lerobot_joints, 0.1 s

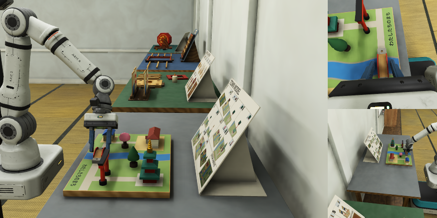R joints 7 4 129 -41 50 110, 419 -155 53, 1 -50 -86, -100 -1 -1, 45. Torso joints 285. Base. Camera 673 -1194 495, -3 96 -28, 100 3 0
{"j1.pos": 6.8, "j2.pos": 3.7, "j3.pos": 129.5, "j4.pos": -40.5, "j5.pos": 50.2, "j6.pos": 110.4, "grip.pos": 41, "t1.pos": 284.5, "forward.pos": 0.0, "left.pos": 0.0, "turn_left.pos": 0.0}

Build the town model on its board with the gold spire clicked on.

{"j1.pos": 6.7, "j2.pos": 0.3, "j3.pos": 127.0, "j4.pos": -37.7, "j5.pos": 54.7, "j6.pos": 105.8, "grip.pos": 41, "t1.pos": 284.5, "forward.pos": 0.0, "left.pos": 0.0, "turn_left.pos": 0.0}
